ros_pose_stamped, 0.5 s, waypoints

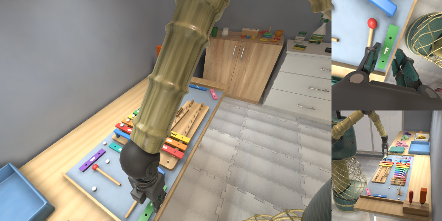R 540 187 63, 0 -1 -100, -99 -13 0, 40. Base. Camera 371 293 581, 50 -58 -64, -78 -62 -5
pose: {position: {x: 0.5404, y: 0.1872, z: 0.0629}, orientation: {x: 0.752, y: -0.659, z: 0.001, w: 0.003}}
gripper: {position: 0.0404}
base: {forward: 0.0000, left: 0.0000, turn_left: 0.000}

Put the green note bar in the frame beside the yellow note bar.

pose: {position: {x: 0.5432, y: 0.1871, z: 0.0294}, orientation: {x: 0.749, y: -0.662, z: 0.001, w: 0.003}}
